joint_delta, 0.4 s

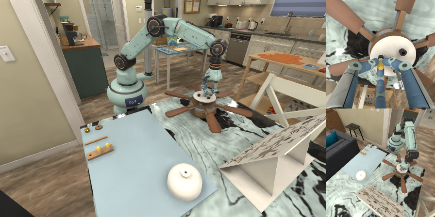R joints -32 39 64 -4 70 -128, 522 320 158, 0 0 -100, -94 33 0, 10, tips 0 -12 146, 11 6 146, -13 7 146. Torso joints 282. Base. Camera 1042 -300 574, -71 41 -57, 50 86 0

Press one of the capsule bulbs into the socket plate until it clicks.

R500501503500496500490t500519489i477486483m525485481 B500500500
